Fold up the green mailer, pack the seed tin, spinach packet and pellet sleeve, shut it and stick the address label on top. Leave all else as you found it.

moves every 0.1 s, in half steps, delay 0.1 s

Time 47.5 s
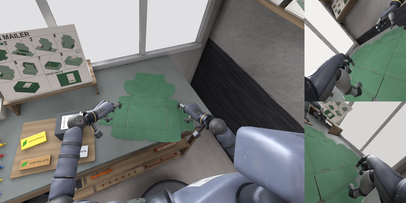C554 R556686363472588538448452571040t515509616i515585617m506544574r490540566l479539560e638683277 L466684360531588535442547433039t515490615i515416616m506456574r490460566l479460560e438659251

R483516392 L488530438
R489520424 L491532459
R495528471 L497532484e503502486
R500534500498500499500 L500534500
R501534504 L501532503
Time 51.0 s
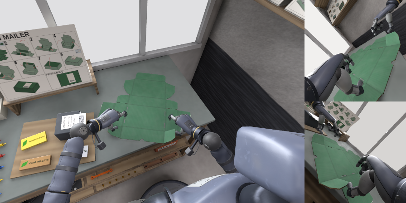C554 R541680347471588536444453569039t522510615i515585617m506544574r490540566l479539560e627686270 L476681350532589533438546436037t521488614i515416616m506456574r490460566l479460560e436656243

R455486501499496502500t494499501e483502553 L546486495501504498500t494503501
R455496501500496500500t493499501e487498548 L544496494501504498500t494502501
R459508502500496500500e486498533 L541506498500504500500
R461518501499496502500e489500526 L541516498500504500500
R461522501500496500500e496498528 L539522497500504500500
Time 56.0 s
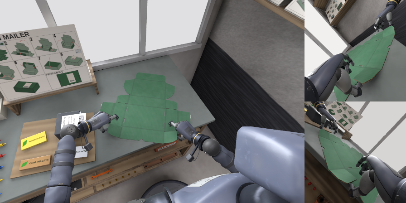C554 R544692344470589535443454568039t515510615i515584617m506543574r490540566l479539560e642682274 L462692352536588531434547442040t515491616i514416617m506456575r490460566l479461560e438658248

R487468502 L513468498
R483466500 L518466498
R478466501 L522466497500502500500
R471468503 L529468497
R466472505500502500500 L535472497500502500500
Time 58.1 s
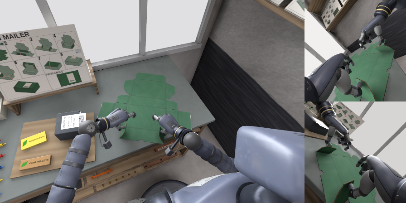C554 R521681347471589536444454569040t515509615i515584617m506543574r490540566l479539560e618686291 L486681349536589529432547444040t515491615i514416617m506456575r490460566l479461560e437657247

R482528502e497500501 L518530498t500500501
R487528500 L513528498
R489530500 L511528498
R489530502 L513530498
R491522501 L509522499
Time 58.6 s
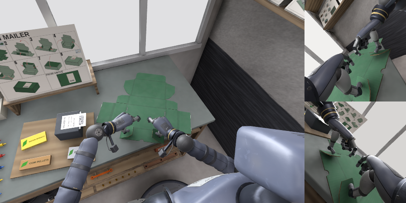C554 R516690347471589536444454569039t516510615i515584617m506543574r490540566l479539560e617686292 L492690349536588529432547444039t515490616i514416617m506456575r490460566l479461560e441662246

R498506499 L502506501
R506468496t500499501 L496474501
R512428491498498499500t500501498i500498497 L492440499499502502500t499499498i500501498
R519420490495488496500t500503500i500497500l500500499 L486430497498510506500t500497500i501503500m500500499l500500499
R526434488491478490500t500508499i500493499m500500498r500500498l500500498e513480566 L480436497495516509500t500494499i501507499m500500497r500500498l500500498
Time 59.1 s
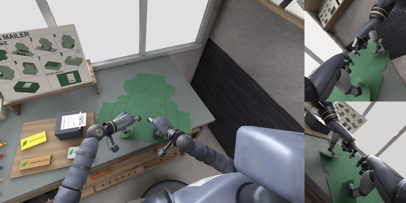C554 R516684346471589535444454569039t515509615i515584616m506543574r490540566l479539560e615686293 L491686349536589529431546444039t515490615i515416616m506456575r490460566l479461560e439659247

R529454489488472485500t500513498i501488498m500500497r500500497l501500497e517476572 L480450497492520510500t501489499i502511499r500500497l501500497
R527468490486470485500t501516496i502484496m500500497r500500497e518474564 L478466496492522512500t501486497i502513497m500500497r500500497
R523478489488470485500t500498494i500503494m500500502r500500502l500500501e519474553 L476476496491524514500t500505498i500495497m500500502r500500502l500500502
R520486486490470486500t500496500i500504500m500500501r500500501l500500501e521474548 L476480496493524514500t500506499i499493500l500500502
R519492488492470487500t500492497i499508496m500500502r500500502l500500502 L479486495493522514500t500500499i500500499m500500501r500500501l500500501
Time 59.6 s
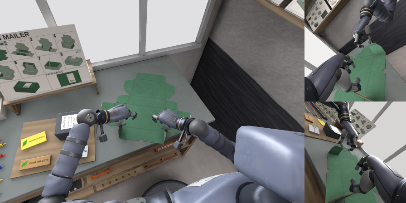C554 R524672342476595518421470553022t516521610i516573611m506543573r490540565l479539558e621678312 L484673347529594516416533458026t516482613i516424613m506456573r490460564l479461558e433650257

R519496488492470487500t500496498i500503497m500500501 L479492495493522514500t500499494i500501494m500500501r500500501l500500501
R519498488492470487500t500499499i500501499 L477496494494522517500t500497499i500503499m500500499r500500499l500500499
R517502489494470487500t500498499i500501499 L477500494496522518500t500505498i499495498m500500501r500500501l500500501
R517504487494470487500t500501500i500499499 L477502494494520517500t499502501i499499500
R517508487494470487500t500508499i501492497m500500498r500501498l500500498 L479508495494520517500t500494498i501507496m500500498r500500498l501500499
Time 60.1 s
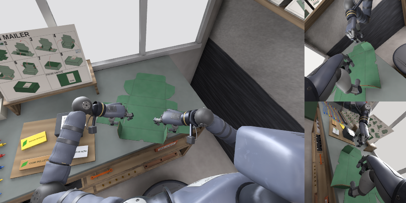C554 R529672338484598507407482532030t516516609i516577609m506543574r490540566l479539559e625673320 L478672345518598506405519474028t516483610i516423611m506456573r490460565l478461559e432647264

R515524488496472488500t500503498i500497499m500501500r500500501l501500500 L482524496497518516500t501498496i501503497m500500501r500500501l501500500
R512542491495478490500m500500501r500500501l500500501 L484542497498514512500t501499497m500500501r500500501
R506532494496486494500m500500501l500500501 L491534497498508506500t501501498i500498500r500500501l500500501
R501512496
R500502500t501500499 Lt500499500
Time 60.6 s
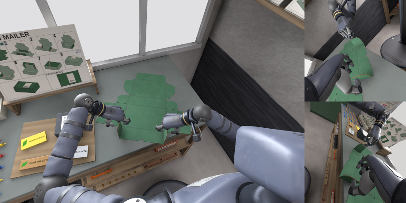C554 R532678335493600500401493510025t516519607i516574607m506544574r490540566l479539560e629670323 L473679343507600501401507487026t516481607i516425608m506456575r490460566l479461560e433646268

hold
Rt500502500i500498500 L500500500t500498500i500503500
R502514501t500502500 L500514500i500503499m500500499
R503532499501500504500t500501500 L498532499501500498500t500499500i500502500
R503540499502500507500t500503500i500496500 L498540499499500496500t500497500i500503500
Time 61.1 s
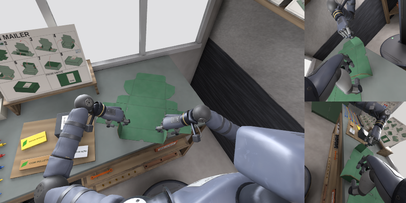C554 R533682335491600500401491510022t516521606i517572607m506544574r490540566l478539560e631671320 L473682343508600501401508487022t517479607i517428607m506456574r490460566l479461560e434647267

R503538499502500505500t500503500i500495500 L497538501i500505500
R503526499501500503500t501504500i501495500 L499526502501500498500t501496500i501505500m500500501
R502510501t501504500i501495500 L500510500t501496500i501505500
Ri501495500 Li501505500m500500501
Rt500503500i500495500 Lt500497500i500505500
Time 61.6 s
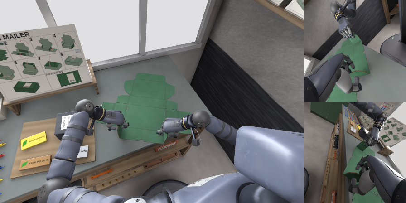C554 R533688335489599501401489510015t517525606i518566607m506544574r490540566l478539560e634672317 L473688344510600501401510487015t517475607i518434608m506456574r490460566l479461560e435649267

Rt500503500i500495500 Lt500497500i500505500
Rt500503500i500495500 Lt500497500i500505500
Rt500503500i500495500 Lt500497500i500505500
Rt500504500i500495500 Lt500496500i500505500
Rt500504500i500495500 Lt500496500i500505500
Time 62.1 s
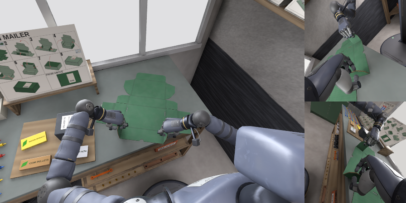C554 R533688335489599501401489510006t517530606i518559608m506544574r490540566l478539560e634672317 L473688344509600501401509487006t517470607i518441608m506456574r490460566l479461560e435649267

Rt500504500i500495500 Lt500496500i500505500
Rt501504500i501495500 Lt501496500i501505500
Rt500504500i500496500 Lt500496499
Rt500504500i500497500 Lt500496499
Rt500504500 Li500501499
